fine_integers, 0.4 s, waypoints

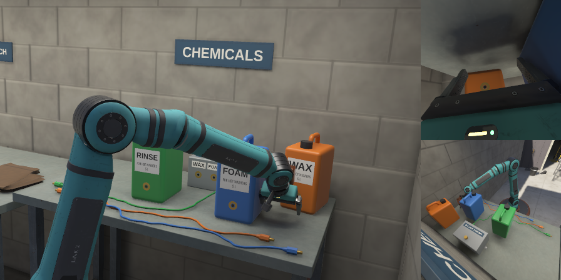R 825 -171 39, 61 20 -77, -31 95 0, 109. Camera -329 -780 520, 76 62 -20, 64 -77 6
82489,-17088,3914,-3801,24185,1384,10923

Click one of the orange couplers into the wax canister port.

83065,-18948,3967,-3690,24213,1282,10966
